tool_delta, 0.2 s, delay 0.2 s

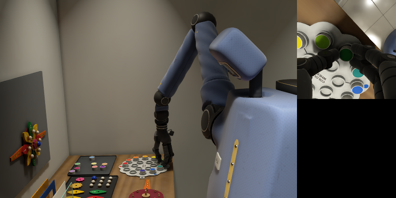R 54 672 1747, 0 100 1, 61 1 -79, 20, tips 0 -25 176, 15 17 177, -15 17 177. Base. Camera 707, -1 18 98, 100 4 0

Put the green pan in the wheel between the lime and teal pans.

R499499490500500500506t500497500i500503500m500503500 B500500500
